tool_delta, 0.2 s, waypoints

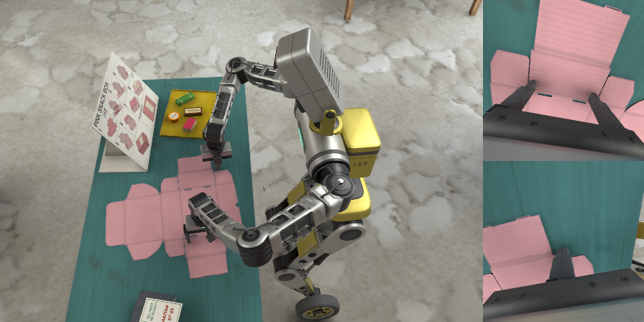R -109 1406 1099, -1 100 6, 99 0 17, 0. L -142 1399 781, 0 100 0, -99 0 -16, 101. Base. Camera 1422, -1 78 62, 100 1 0

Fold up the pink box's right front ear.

R499498506 L499501512 B500500500
